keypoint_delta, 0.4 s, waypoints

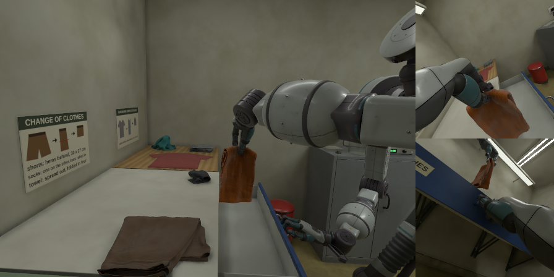R 348 601 937, -86 49 14, -48 -87 8, 0, tips 83 118 99, 33 101 130, 7 105 137. L 125 170 856, -5 91 42, 9 42 -90, 2, tips 21 -42 154, 31 -64 155, 6 -64 155. Base. Camera 1291, 0 16 99, 100 -2 0

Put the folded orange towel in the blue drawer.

R514503499498498501499498501t500500500i500496500m500500500 L500500500500498504501501496t505460483i497528487m500512494
